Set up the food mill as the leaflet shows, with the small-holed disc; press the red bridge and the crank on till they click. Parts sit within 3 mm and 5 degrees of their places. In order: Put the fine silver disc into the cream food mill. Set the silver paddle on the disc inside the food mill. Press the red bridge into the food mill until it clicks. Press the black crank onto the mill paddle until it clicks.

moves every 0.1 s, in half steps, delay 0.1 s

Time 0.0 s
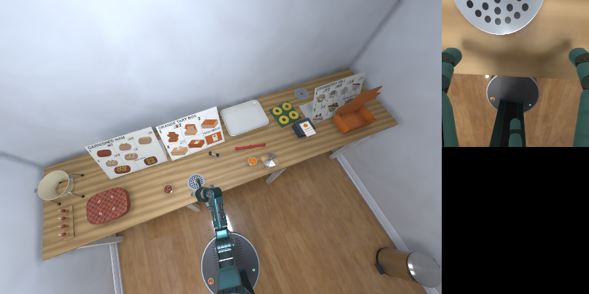C566 R463813298496600505599505488148t500416653i573542653m427542653e496760228

hold
E510501
E535503
E568506
E598509
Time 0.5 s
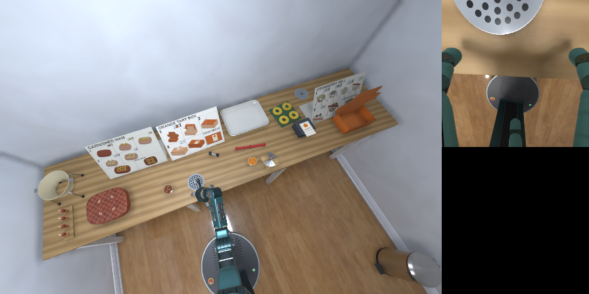C566 R463813298496600505599505488148t500416653i573542653m427542653e496760228

E615510
E615510
E597508
E563505
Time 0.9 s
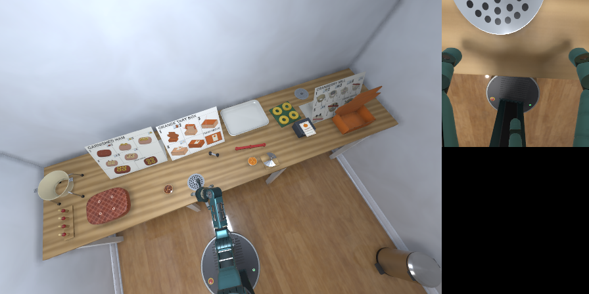C566 R463813298496600505599505488148t500416653i573542653m427542653e496760228

hold
hold
hold
hold
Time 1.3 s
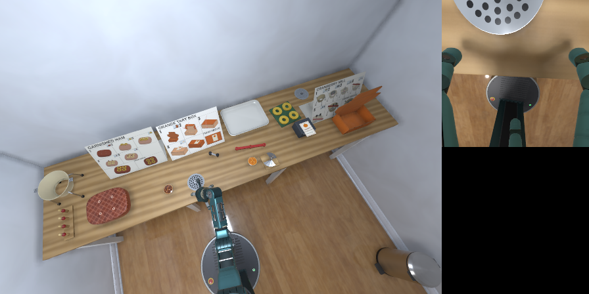C566 R463813298496600505599505488148t500416653i573542653m427542653e496760228

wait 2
R500474500t500502500i499499500m501499500
R500444500504500502500t500507500i494497500m506497500
R500422500515498506500t500512500i490494500m510494500
R499412497525496508500t500511500i490494500m510494500
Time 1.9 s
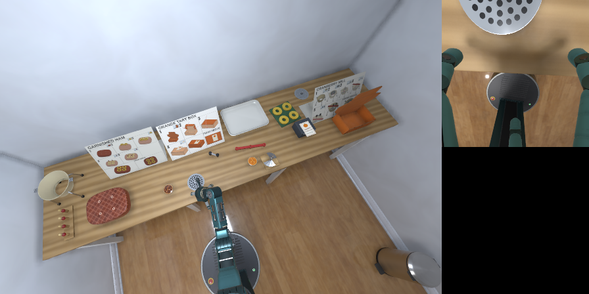C566 R463805299495600508599506488142t500421653i569540653m431540653e496760227

R498412499534496512500t500508500i491495500m509495500
R496414500540496514500t500505500i491495500m509495500
R491404505538496512500t500504500i491495500m509495500
R488390512533494509500t500506500i491495500m509495500
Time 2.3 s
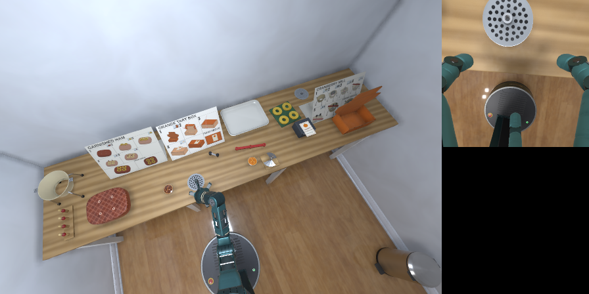C566 R462785299486593534598517495116t500432653i557533653m443533653e498763220

R482382518526492506500t500507500i491495500m509495500
R477380523520492504500t500508500i490494500m510494500
R472380525514492502500t500508500i490494500m510494500
R467380527509492499500t500508500i490494500m510494500
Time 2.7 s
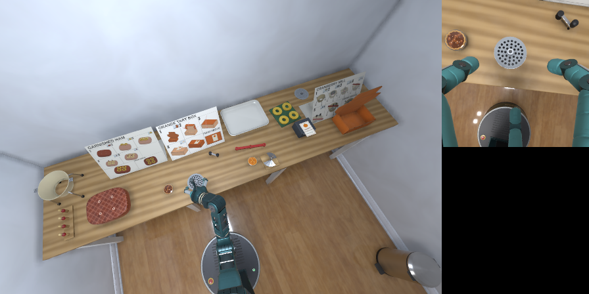C566 R458759304479584550598522504093t500440653i545526653m455526653e495758231

R461382531504490500500t500508500i490494500m510494500
R456384534503490499500t500508500i489494500m511494500
R451386534501490498500t500510500i495497500m505497500
R445388533500490500500t500512500i495497500m505497500
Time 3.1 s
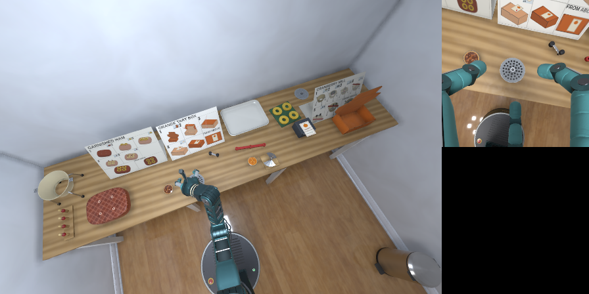C566 R449733311477583551597520511068t500451653i533519653m466519653e487742252

R438392530500490500500t500512500
R432394528499490502500t500504499i493496498m507496498
R428396522498490504500t500516495i478487491m522487491
R422400515498490504500t500504499i497498499m503498499
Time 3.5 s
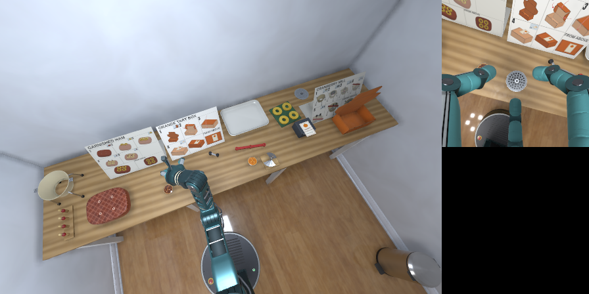C566 R435709317473583548596521519052t500462652i528516652m472516652e477720265

R417406502500490506500t500514496i488493495m512493495
R414410488501490509500t500496502i512507504m488507504
R418420468502490510500t500495502
R425432451505492509500
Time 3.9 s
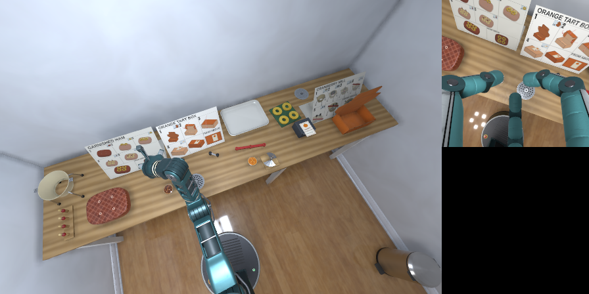C566 R417689317465582545593525526037t500471651i522513650m478513650e465703267

R445454449504496506500
R468472458503498503500
R486488477
hold
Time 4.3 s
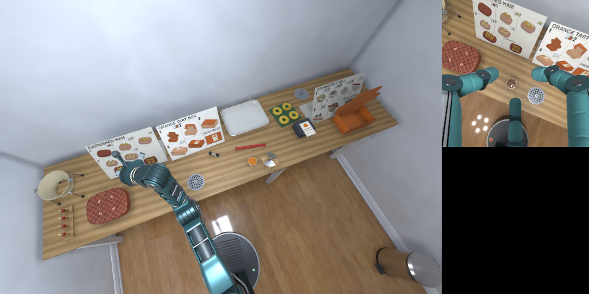C566 R406680307461580546592528529052t500466652i529517652m471517652e458699264

hold
hold
hold
hold
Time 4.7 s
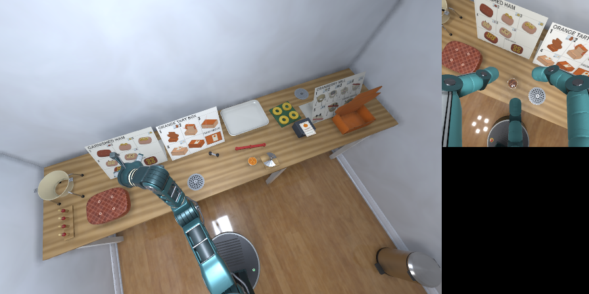C566 R406679307461580546591528529052t500466652i530517652m470517652e458699264

B501500499
B503500494
B506500488
B509500481
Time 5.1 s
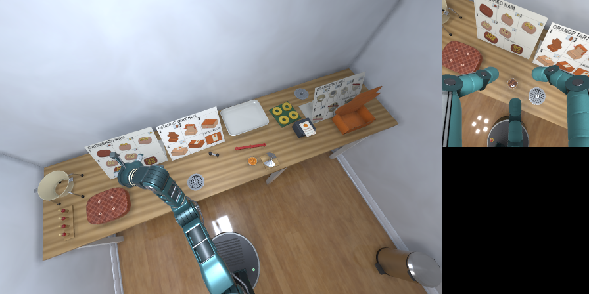C566 R407679308461580546592528528052t500466652i530517652m470517652e459699266

B513500475
R502502505 B516500468
B519499462
B522499457
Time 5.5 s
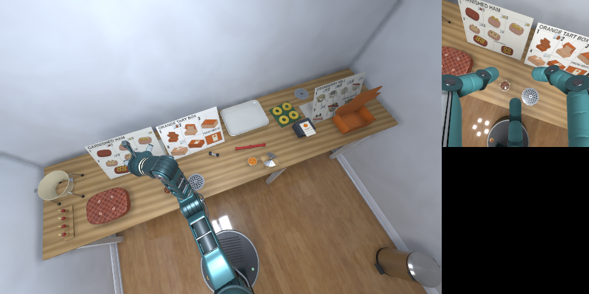C566 R418680322465580549594528521052t500466652i530517652m470517652e467699277

B525499453
R503500503 B528499448
B530498442
B532498437
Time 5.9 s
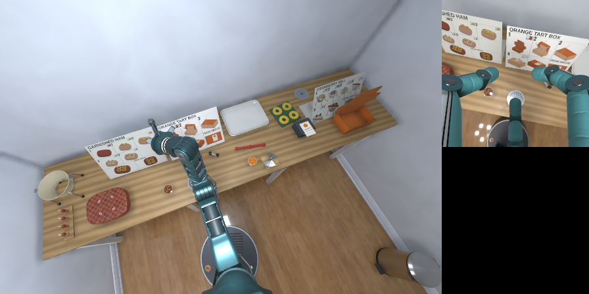C566 R440679345473580554596528506052t500466652i530517652m470517652e483699294

B534498435
B537498431
B538497427
B539497423
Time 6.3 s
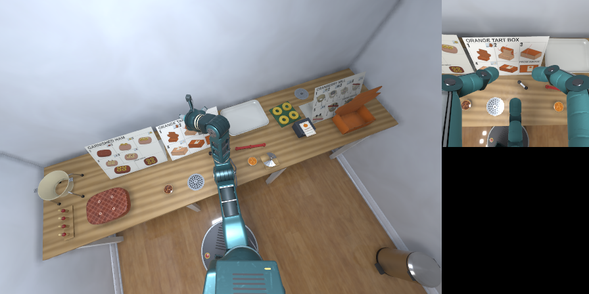C566 R475680371485580558595528486052t500466652i530517652m470517652e507699312

R504500500 B541497422
B542497421
B543497418
R504500499 B543496417
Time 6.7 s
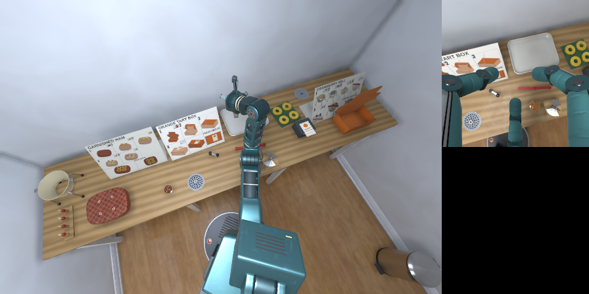C566 R522680391499580560589528464052t500466652i530517652m470517652e539699326

B544496416
B544496417
B543496418
B543496418
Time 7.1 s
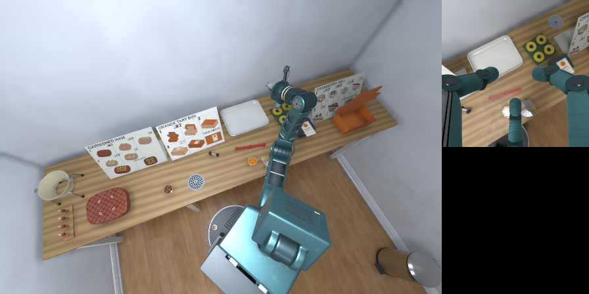C566 R576680399515580558576528442052t500466652i530517652m470517652e576699332

B542496420
B541496422
R500498497 B540497425
B539497428
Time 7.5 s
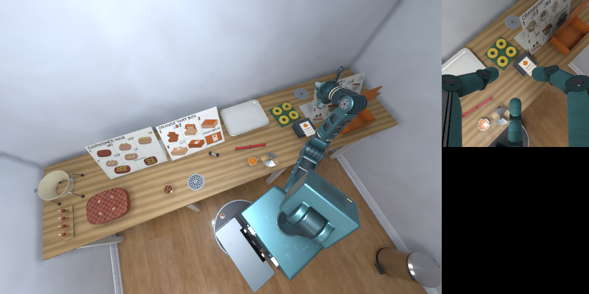C566 R628680393529580553560528425052t500466652i530517652m470517652e611699328

B537497429
B535497432
B534497437
R497498498 B531497442
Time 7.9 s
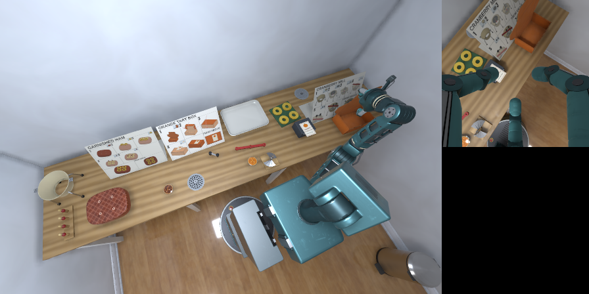C566 R671680378539580545542528414052t500466652i530517652m470517652e639699319

B529498446
B526498452
B523498457
B520498463
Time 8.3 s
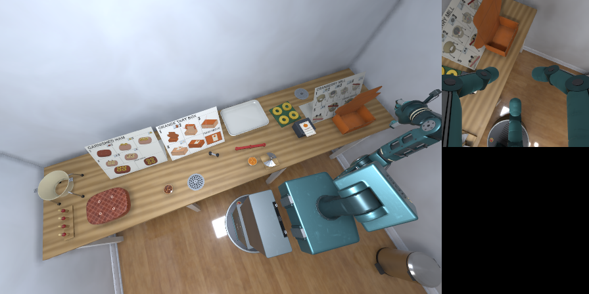C566 R702680360546580538527528408052t500466652i530517652m470517652e659699308

R496498500 B517499469
B514499474
B511499479
B508499484
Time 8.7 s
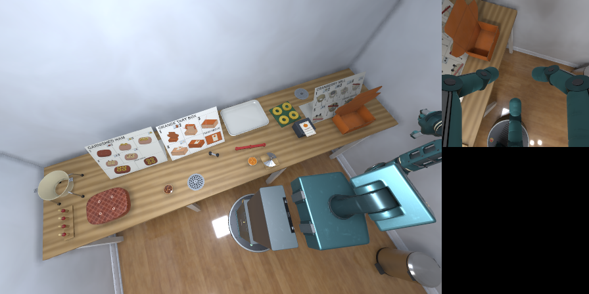C566 R717680348550580534518528406052t500466652i530517652m470517652e669699301

R495498503 B505499490
hold
B505499500
R498500499 B512499504
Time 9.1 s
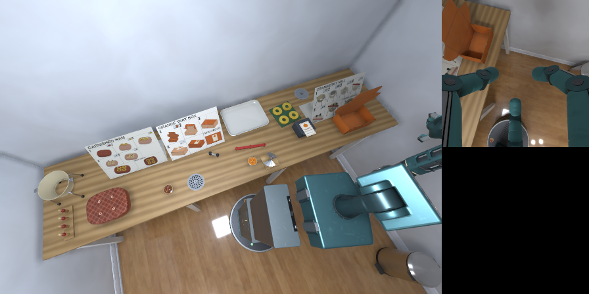C566 R721680346551580533516528405052t500466652i530517652m470517652e671699300

B520499511
B528500520
B536500528
R507504506 B542501532
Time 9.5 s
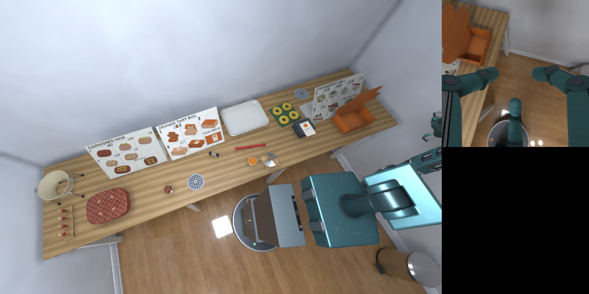C566 R728679348550580533518528406052t500466652i530517652m470517652e682699303

B548502535
B554502538
B559503538
B563503541
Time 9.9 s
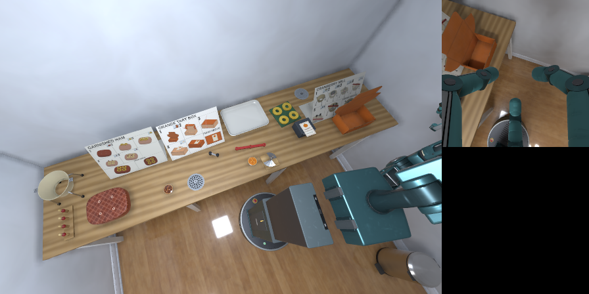C566 R742679364547580537526528408052t500466652i530517652m470517652e701699315

B567504541
B570504541
B571504540
B570504538
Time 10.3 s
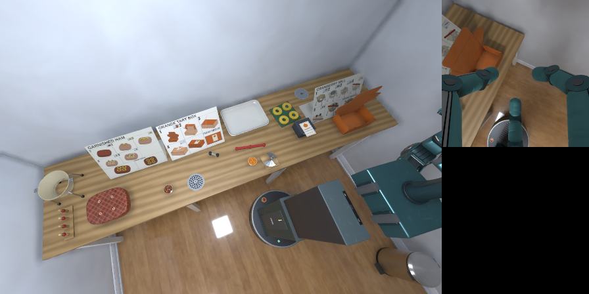C566 R760679386542580543536528411052t500466652i530517652m470517652e724699333

B570504537
B569504535
B566504533
B563504530
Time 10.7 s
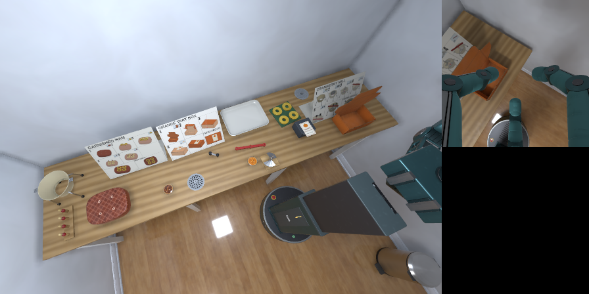C566 R774680410537580547546528416052t500466652i530517652m470517652e745699353

B559503527
B554503524
R497498498 B548503522
B542502518
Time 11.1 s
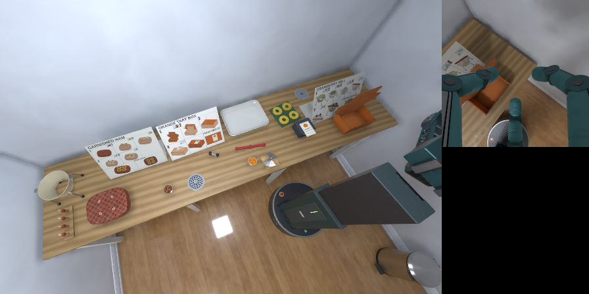C566 R785680432532580550554528421052t500466652i530517652m470517652e760699371

B535502514
R498498496 B527502511
B520502507
B512501502
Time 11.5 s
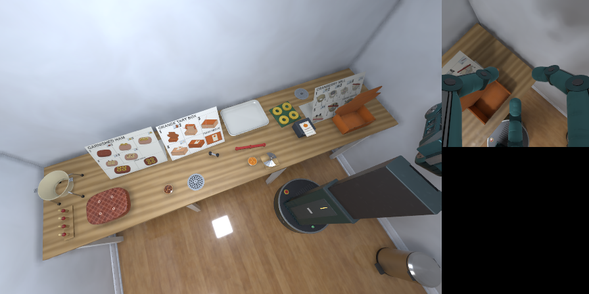C566 R791680444530580552558528423052t500466652i530517652m470517652e768699380

hold
hold
R494496495
hold
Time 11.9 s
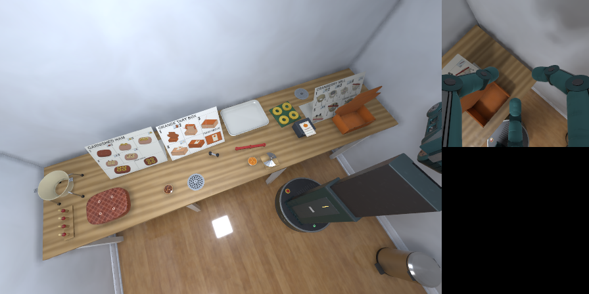C566 R793680444530580552558528423052t500466652i530517652m470517652e769699381

hold
hold
hold
hold
